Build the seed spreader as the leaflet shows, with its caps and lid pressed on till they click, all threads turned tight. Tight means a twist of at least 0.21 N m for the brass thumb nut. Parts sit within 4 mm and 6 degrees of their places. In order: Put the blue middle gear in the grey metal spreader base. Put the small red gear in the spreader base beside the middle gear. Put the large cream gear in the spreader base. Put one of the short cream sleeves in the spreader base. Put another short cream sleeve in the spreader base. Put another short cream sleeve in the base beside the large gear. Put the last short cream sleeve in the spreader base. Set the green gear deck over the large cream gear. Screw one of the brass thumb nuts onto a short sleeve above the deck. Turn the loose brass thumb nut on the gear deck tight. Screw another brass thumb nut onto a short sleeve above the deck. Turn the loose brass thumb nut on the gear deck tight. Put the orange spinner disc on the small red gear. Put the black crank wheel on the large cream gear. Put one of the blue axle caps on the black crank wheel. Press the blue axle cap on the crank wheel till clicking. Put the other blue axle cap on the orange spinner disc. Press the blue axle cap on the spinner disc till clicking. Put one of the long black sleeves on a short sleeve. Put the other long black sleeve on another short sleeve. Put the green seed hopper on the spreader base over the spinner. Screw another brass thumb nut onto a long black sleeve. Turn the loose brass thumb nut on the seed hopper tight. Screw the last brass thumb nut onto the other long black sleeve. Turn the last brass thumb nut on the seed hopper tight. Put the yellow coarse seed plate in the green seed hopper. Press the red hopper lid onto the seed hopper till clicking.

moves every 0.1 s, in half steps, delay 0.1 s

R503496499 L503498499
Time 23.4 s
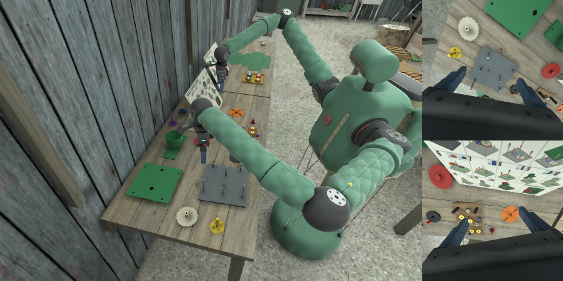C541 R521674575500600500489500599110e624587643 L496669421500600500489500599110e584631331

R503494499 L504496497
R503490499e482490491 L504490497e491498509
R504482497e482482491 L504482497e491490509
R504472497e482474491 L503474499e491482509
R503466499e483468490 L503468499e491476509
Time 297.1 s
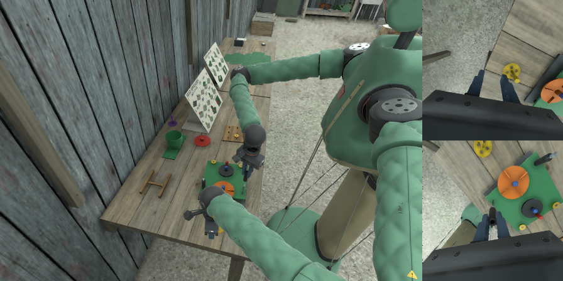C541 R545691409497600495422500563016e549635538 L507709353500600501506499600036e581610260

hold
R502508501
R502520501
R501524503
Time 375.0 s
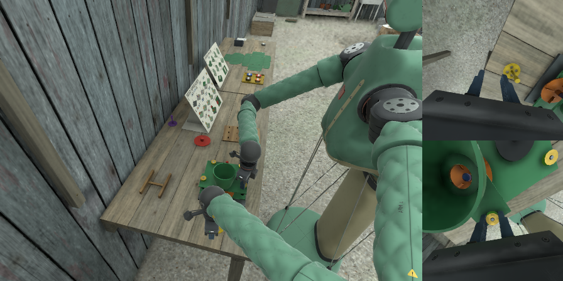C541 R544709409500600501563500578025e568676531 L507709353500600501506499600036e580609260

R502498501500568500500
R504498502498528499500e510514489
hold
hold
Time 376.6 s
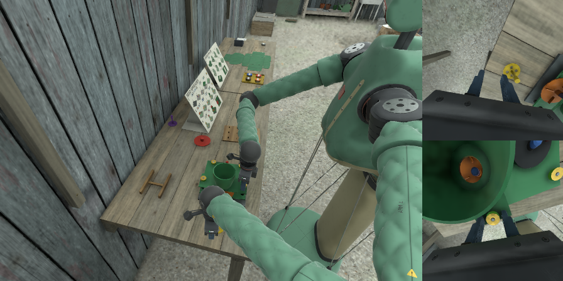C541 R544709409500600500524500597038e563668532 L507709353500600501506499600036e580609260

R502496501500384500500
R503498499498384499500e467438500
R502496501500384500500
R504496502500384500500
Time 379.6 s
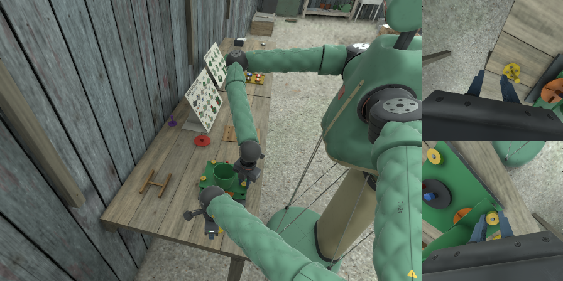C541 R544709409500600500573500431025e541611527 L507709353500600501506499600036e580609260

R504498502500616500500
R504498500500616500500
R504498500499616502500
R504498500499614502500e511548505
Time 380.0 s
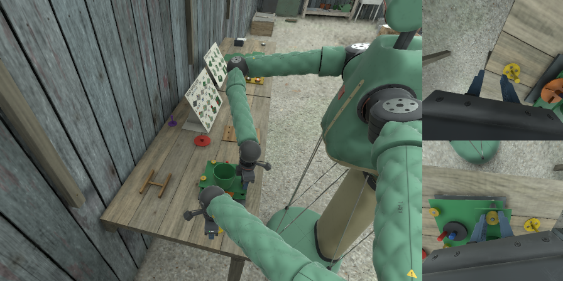C541 R544709409500600500497500400025e543621530 L507709353500600501506499600036e580609260

R504498500500616500500
R504498500498616499500
R504498500497614501500
R504498500499616502500e517552502
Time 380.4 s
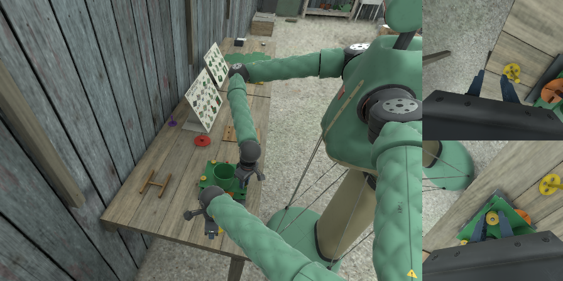C541 R544709409500600500423500436025e546631533 L507709353500600501506499600036e580609260

R504498500500616500500
R503498499497616501500
R503498499497616501500e521558499
R503498499499616502500
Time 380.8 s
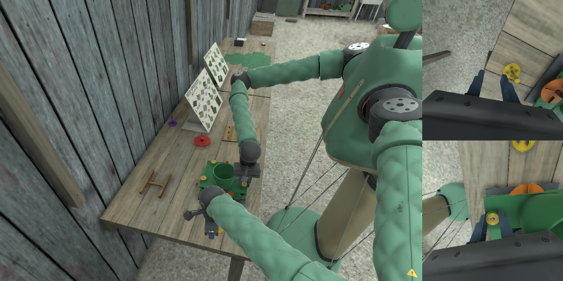C541 R544709409500600500401500515025e550642534 L507709353500600501506499600036e580608260

R503498499500616500500
R503498499499618502500
R503498499499618502500e530566492
R503498499499616502500
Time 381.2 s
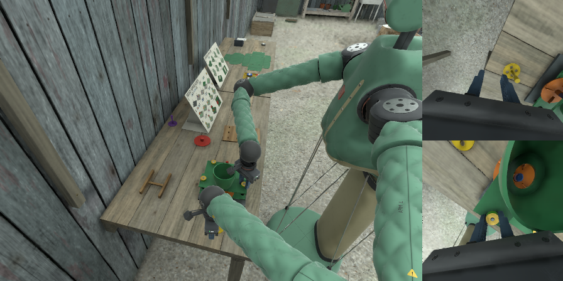C541 R544709409500600501445500584025e555654534 L507709353500600501506499600036e580609260

R503498499497616501500
R503498499497618501500e536568484
R502498501497618501500
R502498501499620502500
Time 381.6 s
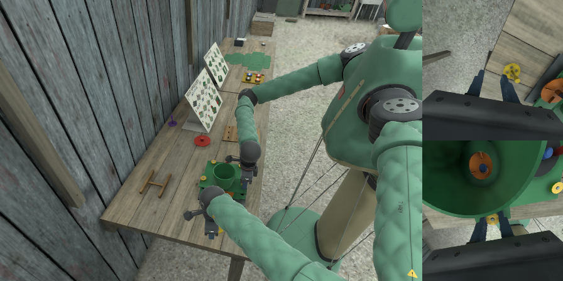C541 R544709409500600501525499597025e563668532 L507709353500600501506499600036e580609260

R502498501499618502500e546570473
R502498501497608501500
R502498501497570501500
R504498502499528502500
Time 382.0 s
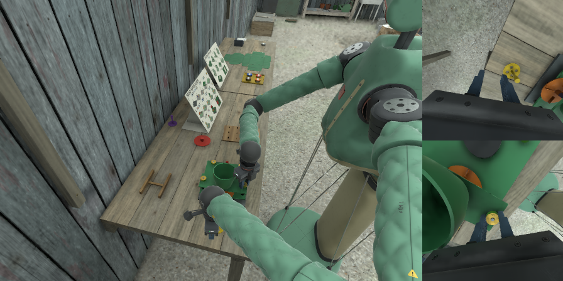C541 R544709409500600501589500546025e572682528 L507709353500600501506499600036e580608260

hold
hold
R504498502500500500513
hold
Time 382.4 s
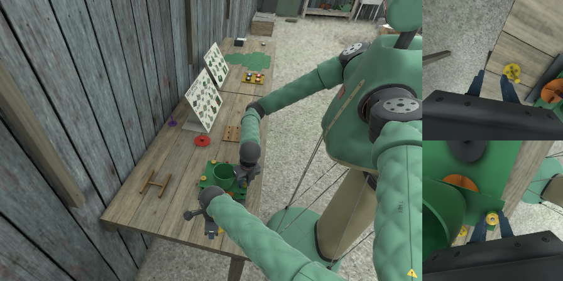C541 R544709409500600500594500535025e574684527 L507709353500600501506499600036e580609260

hold
hold
R502496501499492502500
R502496501499452502500e472466509
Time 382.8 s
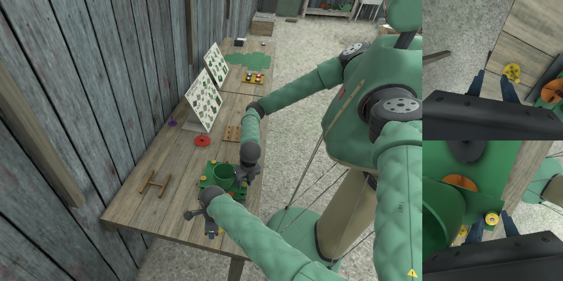C541 R544709409500600500593500536038e574684527 L507709353500600501506499600036e580609260

R502498501500410500500
R499496502501390498500
R501496503501384498500e451426514
R504496502498384499500
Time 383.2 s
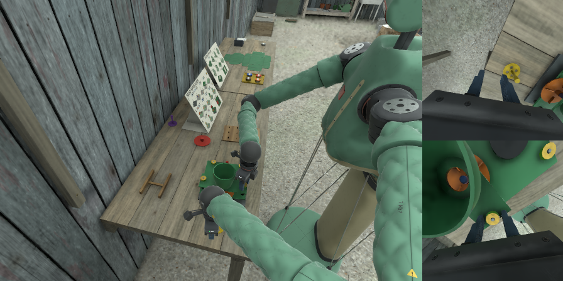C541 R544709408500600501553500585038e567675531 L507709353500600501506499600036e580609260

R504496502498382499500
R502496501500384500500e461432503
R502496501500384500500
R502496501500384500500
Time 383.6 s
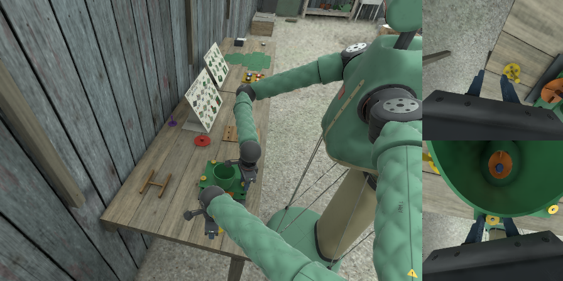C541 R544709409499600500471500596038e558660534 L507709353500600501506499600036e580609260

R502496501500384500500
R502496501500384500500e471438495
R504496502501384498500
R502496501500382500500
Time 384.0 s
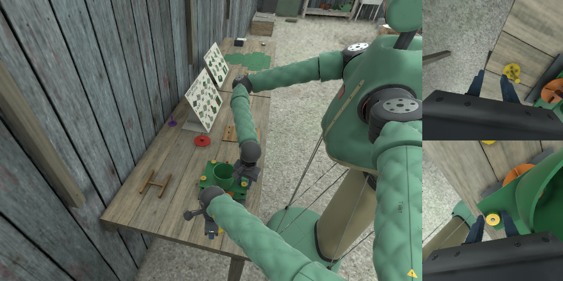C541 R544709409499600500408499540038e552647534 L507709353500600501506499600036e580609260

R504498502500384500500
R504496502500384500500e479446488
R502496501500382500500
R502496501500382500500
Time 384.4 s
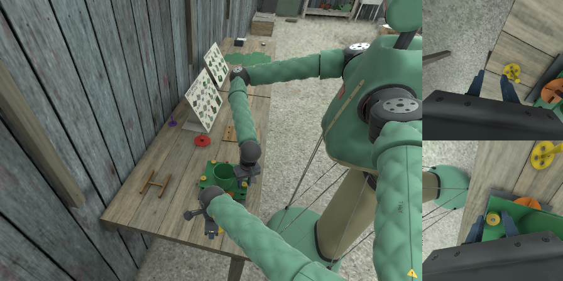C541 R544709409500600500410500457038e547635533 L507709353500600501506499600036e580609260

R504498502500384500500
R502496501500386500500
R502496501500382500500e485454484
R502496501500384500500
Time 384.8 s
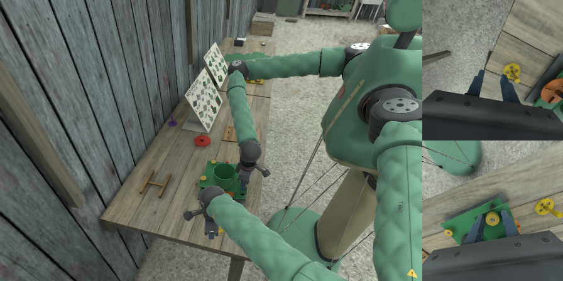C541 R544709408500600500473500404038e544624531 L507709353500600501506499600036e580609260

R504496502500392500462
R504498502500432500500
R502496501500474500500
hold
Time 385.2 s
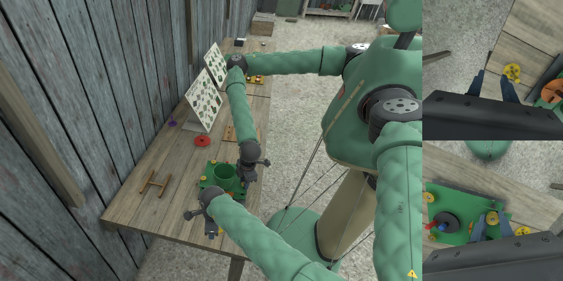C541 R544709409500600500535500406025e542616529 L507709353500600501506499600036e580609260

hold
hold
R504498502500544500500
R504498502500588500500e506532505
R504498502500608500500
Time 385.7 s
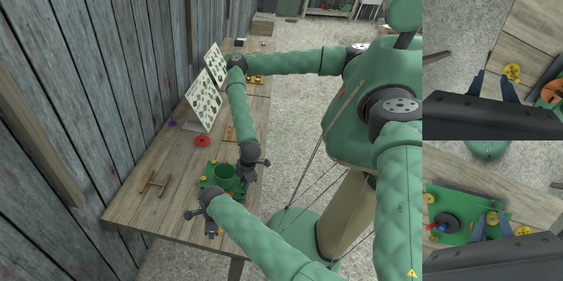C541 R544709409500600500524500403025e542617529 L507709353500600501506499600036e580609260

R504498502500610500500
R504498500500612500500
R504498500500610500500
R504498500500612500500
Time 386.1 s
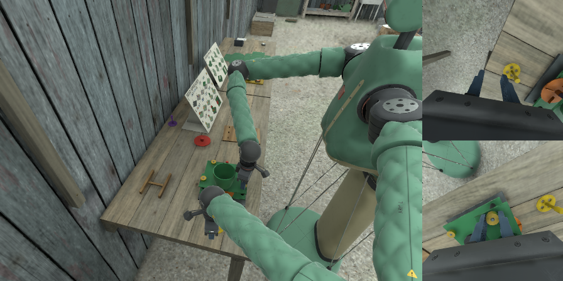C541 R544709409500600500448500414025e545626532 L507709353500600501506499600036e580609260

R504498500499610502500e514548502
R504498500499610502500
R503498499500610500500
R503498499500608500500
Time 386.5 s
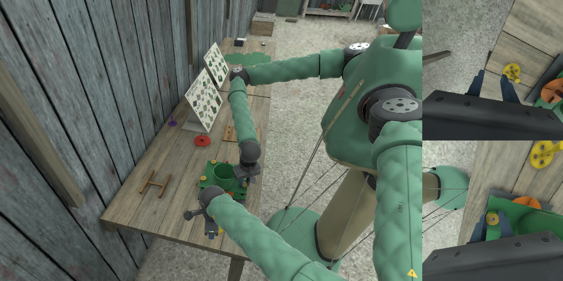C541 R544709409500600500402500479025e548636533 L507709353500600501506499600036e580608260

R503498499499608502500e519554498
R503498499499608502500
R504498500499612502500
R504498500499612502500e526558497
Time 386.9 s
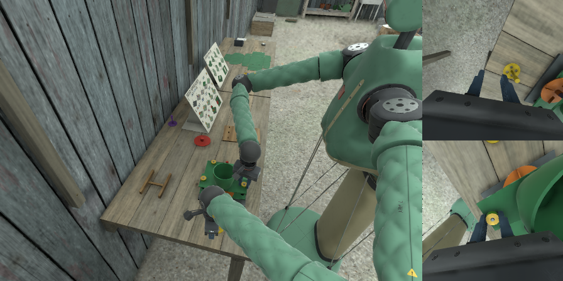C541 R544709409500600501416500554025e552647534 L507709353500600501506499600036e580609260

R504498500499610502500
R503498499497608501500
R503498499497602501500e529560490
R504498500498568499500
